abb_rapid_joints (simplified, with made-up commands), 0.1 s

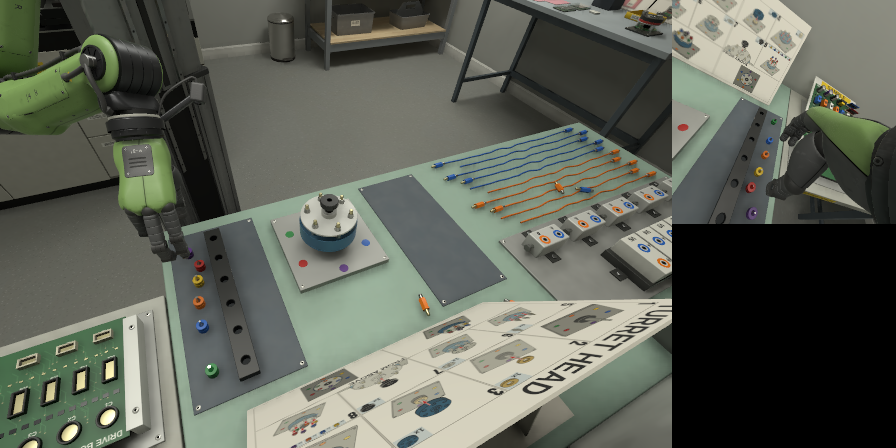R joints -13 31 133 -96 57, 376 -314 981, 1 1 -100, 73 -68 0, 66, tips 15 7 125, 24 87 126, 6 88 125, -10 40 66. Torso joints 830. Base. Camera 735 -465 1365, -34 58 -74, 83 55 5
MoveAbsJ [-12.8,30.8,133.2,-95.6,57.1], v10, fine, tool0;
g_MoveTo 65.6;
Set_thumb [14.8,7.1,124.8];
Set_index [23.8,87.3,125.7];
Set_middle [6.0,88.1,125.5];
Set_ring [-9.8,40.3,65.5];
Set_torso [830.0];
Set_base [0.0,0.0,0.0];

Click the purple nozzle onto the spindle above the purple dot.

MoveAbsJ [-19.5,31.0,133.7,-87.1,50.3], v400, fine, tool0;
g_MoveTo 45.9;
Set_thumb [14.8,18.1,124.8];
Set_index [23.8,76.3,125.7];
Set_middle [6.0,76.2,125.5];
Set_ring [-9.8,40.3,65.6];
